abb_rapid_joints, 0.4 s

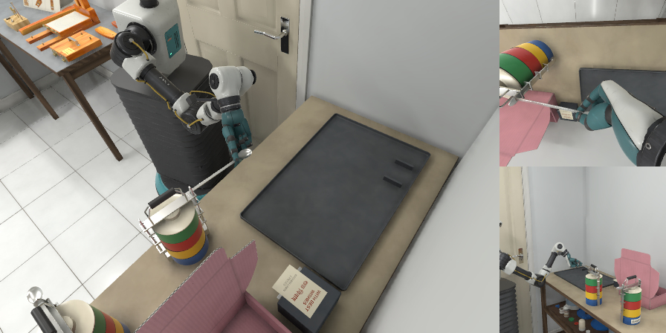R joints 55 5 95 -29 -108 -145, 591 -409 1013, 59 -79 -17, -6 17 -98, 0, tips 15 40 124, 17 52 125, 6 45 63, -10 42 56, -22 42 51. Torso joints 230. Base. Camera 916 -859 1649, -34 53 -77, 89 44 -9
MoveAbsJ [54.8,4.9,95.2,-28.9,-107.6,-145.2], vmax, fine, tool0;
g_MoveTo 0.0;
Set_thumb [15.3,39.7,123.6];
Set_index [16.5,52.1,125.3];
Set_middle [6.4,45.4,62.6];
Set_ring [-9.9,42.4,55.9];
Set_little [-21.9,42.0,50.6];
Set_torso [230.4];
Set_base [0.0,0.0,0.0];

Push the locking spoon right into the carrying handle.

MoveAbsJ [53.8,8.5,96.6,-25.8,-108.0,-144.7], vmax, fine, tool0;
Set_thumb [16.7,50.4,120.1];
Set_index [18.5,41.5,121.0];
Set_middle [6.4,44.5,63.2];
Set_ring [-10.0,42.6,55.8];
Set_little [-21.4,41.6,50.9];
Set_base [0.1,0.0,0.0];
